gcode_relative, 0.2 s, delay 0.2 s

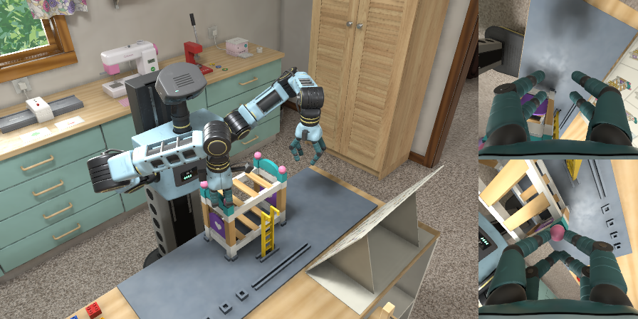R 429 -132 247, -12 6 -99, 85 -50 -14, 15, tips 19 -17 130, 19 14 130, -19 7 131, -19 -3 131. L 415 257 200, 0 0 -100, 94 34 0, 38, tips 18 27 131, 19 -27 131, -19 -27 131, -19 27 131. Base. Camera 1069 -591 923, -63 53 -57, 66 75 -4

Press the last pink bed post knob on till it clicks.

T1 G91 G1 X0.3 Y0.2 Z1.9 A0.0 B0.0 C0.0 S0.1
T2 G91 G1 X0.0 Y0.0 Z0.0 A0.0 B0.0 C0.0 S38.0
